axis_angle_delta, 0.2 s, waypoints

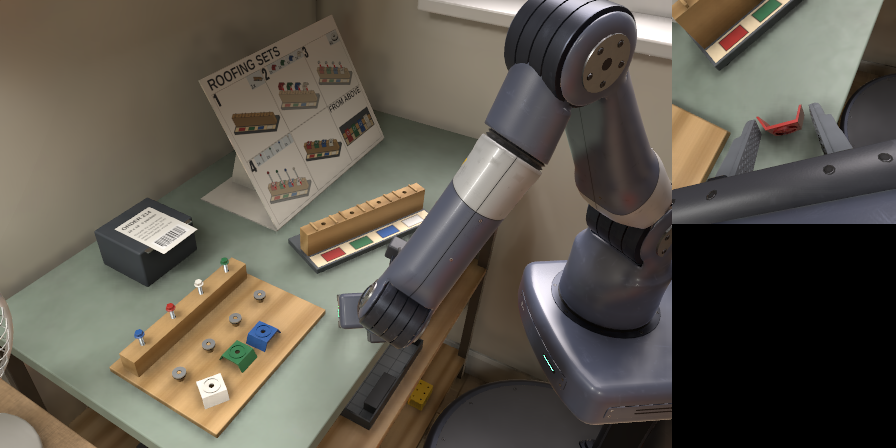R 441 -5 21, 1 -70 -71, -100 -1 -1, 55. Base. Camera 554 616 672, -8 -79 -61, -100 9 1

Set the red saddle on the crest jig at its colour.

position: 0.0 0.0 -0.2; rotation: 0.78 -0.59 -0.21 0.1
